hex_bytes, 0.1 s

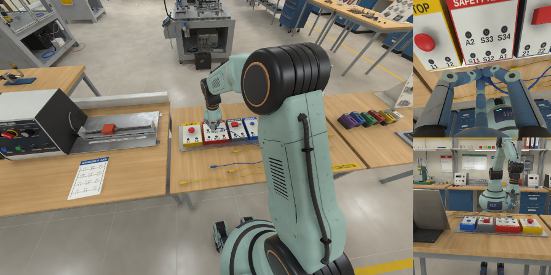R 36 577 478, 6 100 -3, 86 -7 -51, 5, tips 0 -9 142, 11 2 144, -12 3 144. Base. Camera 715, 0 81 58, 100 0 0

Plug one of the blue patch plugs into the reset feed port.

8597DB7F87177FC7B8FFC800800800800800800800800800800800800
